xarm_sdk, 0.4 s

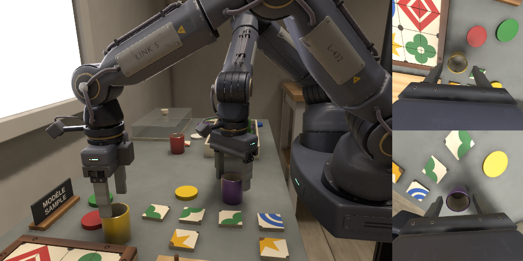R 346 141 60, 0 0 -100, 78 -63 0, 74. L 568 314 92, 0 0 -100, 11 -99 0, 74. Base. Camera 320 740 366, 18 -94 -29, -98 -18 -3
right.set_servo_cartesian([346.3, 140.8, 59.6, 179.8, 0.1, 51.2])
right.set_gripper_position(568)
left.set_servo_cartesian([567.9, 314.1, 92.2, 179.9, -0.2, 6.1])
left.set_gripper_position(572)
base.move(0.0, 0.0, 0.0)

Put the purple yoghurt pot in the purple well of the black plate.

right.set_servo_cartesian([346.4, 140.9, 59.3, 179.8, 0.1, 51.2])
right.set_gripper_position(391)
base.move(-0.2, -0.1, 0.0)
